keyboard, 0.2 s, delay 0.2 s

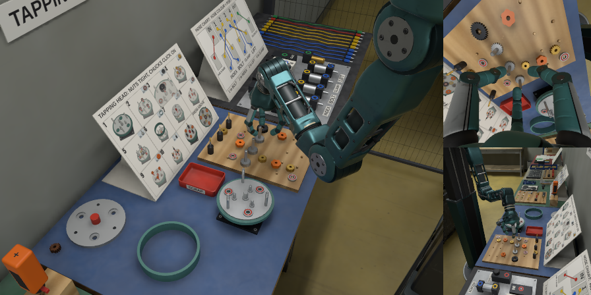R 121 739 888, 0 100 -1, 5 -1 -100, 44, tips 0 -31 152, 27 15 153, -26 15 153. Base. Camera 846, 0 68 73, 100 1 0

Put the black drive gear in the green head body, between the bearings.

> d5 f12 w41 e5 x1
